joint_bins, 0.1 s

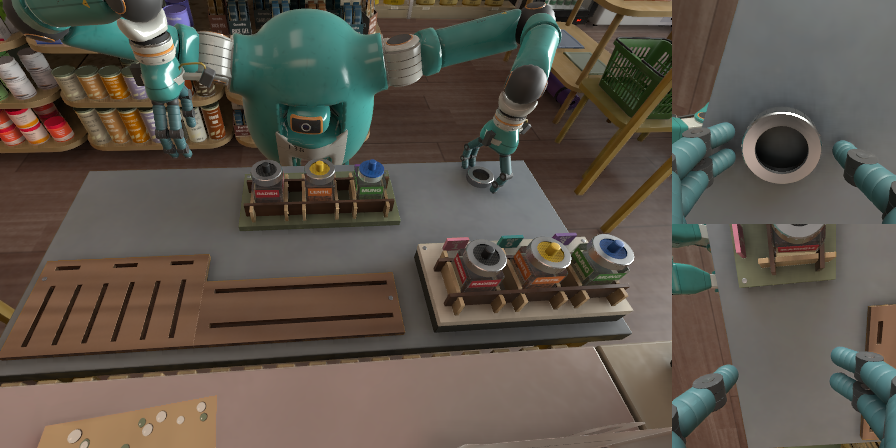R joints 146 89 -87 116 127 -103 63, 370 -248 183, -1 1 -100, 100 -5 -1, 74, tips 0 -46 145, 12 45 147, -12 45 147. L joints 118 119 -91 128 -73 87 52, 339 406 19, 0 -1 -100, 95 32 0, 79, tips 0 48 146, 12 -47 147, -12 -47 147. Torso joints 419. Base. Camera 941 -35 595, -63 9 -77, 10 99 4

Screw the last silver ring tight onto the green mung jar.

128 128 128 128 128 128 128 150 128 128 128 128 128 128 128 128 128 128 128 128 128 128 128 128 139 128 128 128 128 128 128 128 128 128 128 128 128 128
